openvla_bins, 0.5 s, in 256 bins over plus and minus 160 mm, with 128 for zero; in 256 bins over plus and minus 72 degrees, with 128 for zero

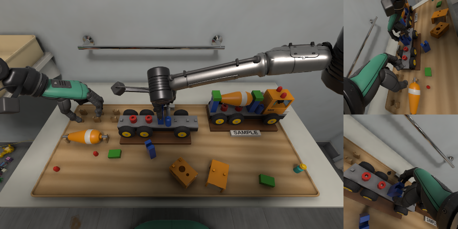R -40 -18 546, -1 64 77, 1 -77 64, 48, tips 15 15 124, 24 78 125, 6 78 126, -10 41 65, -22 39 59. L -257 2 470, -1 64 77, -85 40 -34, 39, tips 15 -20 124, 24 -74 125, 6 -74 125, -10 -41 66, -21 -39 60. Base. Head 0 43. Camera 1289, 0 -64 -77

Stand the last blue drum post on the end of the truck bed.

163 114 95 128 119 117 138 128 126 128 128 129 128 128 130 128 128 128 128 128 128 128 213 162 137 128 129 130 105 128 128 128 128 128 128 128 128 128 128 128 128 128 128 128 128 128 128 128 128
